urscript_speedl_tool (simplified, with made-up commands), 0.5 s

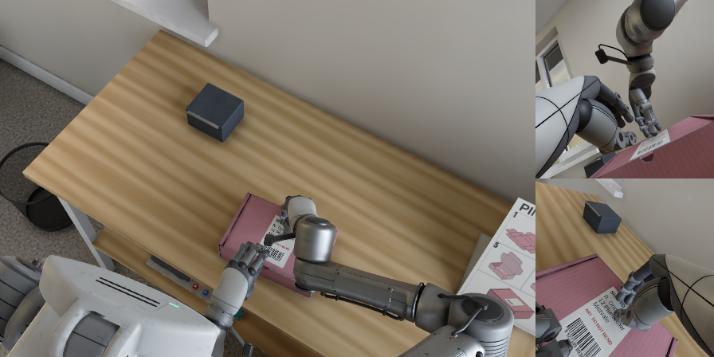R 81 1228 573, -14 99 4, 3 -3 100, 15, tips 16 37 134, 25 65 136, 7 71 138, -11 66 131. L 18 1202 481, 44 46 77, -16 89 -43, 15, tips 16 -35 134, 25 -66 135, 6 -66 135, -12 -67 132. Base. Camera 1323, 2 87 50, 100 -3 0

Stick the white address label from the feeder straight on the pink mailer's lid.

right: speedl(in_tool([0.053, -0.065, 0.001, -0.07, -0.02, 0.48]), a=5)
right: rq_move(222)
right: set_thumb([0.000, 0.000, 0.000])
right: set_index([0.000, 0.000, 0.000])
right: set_middle([0.000, -0.022, -0.009])
right: set_ring([0.000, 0.000, 0.000])
left: speedl(in_tool([-0.229, -0.099, 0.045, -0.09, -0.04, 0.03]), a=5)
left: rq_move(219)
left: set_thumb([0.000, 0.000, 0.000])
left: set_index([0.000, 0.000, 0.000])
left: set_middle([0.000, 0.000, 0.000])
left: set_ring([0.000, 0.000, 0.000])
set_base([0.000, 0.000, 0.000])
